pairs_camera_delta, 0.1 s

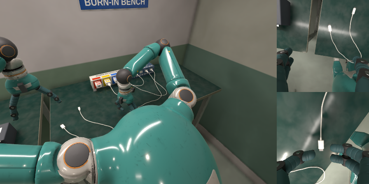R -70 116 733, -1 80 60, 87 30 -38, 28, tips 0 -23 129, 12 22 131, -12 22 130. L -405 62 520, -1 79 61, 81 -35 47, 126, tips 0 75 145, 12 -74 147, -12 -74 147. Base. Camera 600, 2 -79 -62

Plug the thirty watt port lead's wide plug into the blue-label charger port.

R: position x=+0 y=+5 z=+4 rotation rx=+0.0 ry=+0.2 rz=+0.2 grip=-1 thumb thumb_x=+0 thumb_y=+0 thumb_z=+0 index index_x=+0 index_y=+0 index_z=+0 middle middle_x=+0 middle_y=+0 middle_z=+0 | L: position x=+0 y=+0 z=+0 | base forward=+0 left=+0 turn_left=+0.0
